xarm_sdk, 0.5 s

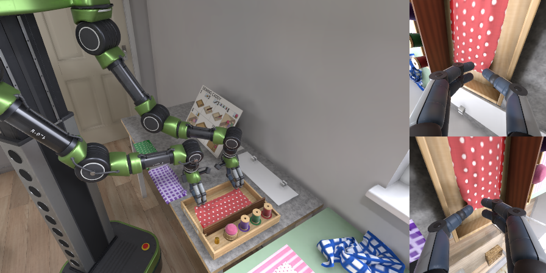R 527 99 59, 39 -32 -87, 67 -55 50, 14, tips 0 -17 145, 12 14 147, -12 14 146. L 651 248 58, 39 -31 -87, -66 56 -50, 14, tips 0 17 145, 12 -14 146, -12 -15 147. Base. Camera 776 -527 837, -28 78 -56, 94 34 0
right.set_servo_cartesian([526.6, 99.3, 58.7, 149.9, 0.0, 50.3])
right.set_gripper_position(94)
right.move_thumb(0.0, -16.8, 145.3)
right.move_index(11.5, 14.5, 146.7)
right.move_middle(-11.5, 14.1, 146.3)
left.set_servo_cartesian([650.6, 247.7, 58.3, -150.2, 0.3, -129.8])
left.set_gripper_position(96)
left.move_thumb(0.0, 16.9, 145.5)
left.move_index(11.5, -14.4, 146.4)
left.move_middle(-11.5, -14.7, 146.9)
base.move(0.0, 0.0, 0.0)

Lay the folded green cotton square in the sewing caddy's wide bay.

right.set_servo_cartesian([519.7, 104.7, 123.2, 137.3, -0.1, 50.1])
right.set_gripper_position(89)
right.move_thumb(0.0, -15.7, 145.3)
right.move_index(11.5, 14.6, 146.7)
right.move_middle(-11.5, 14.2, 146.3)
left.set_servo_cartesian([643.9, 253.0, 123.0, -137.5, 0.2, -129.6])
left.set_gripper_position(90)
left.move_thumb(0.0, 15.7, 145.5)
left.move_index(11.5, -14.0, 146.5)
left.move_middle(-11.5, -14.3, 146.7)
base.move(-0.1, 0.2, 0.0)
